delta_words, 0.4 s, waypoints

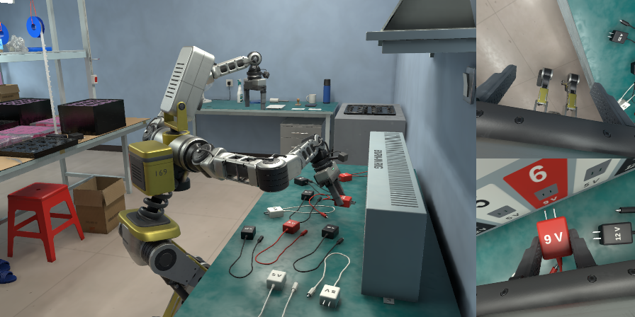R 336 516 1302, 45 87 -22, -45 1 -89, 39. L 70 273 1866, 0 100 0, 56 0 -83, 110. Base. Camera 605, -1 27 96, 100 3 0

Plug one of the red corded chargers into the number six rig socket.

R right 17 down 23 near 18 ccw 9 close 10 L right 1 down 1 B500500500
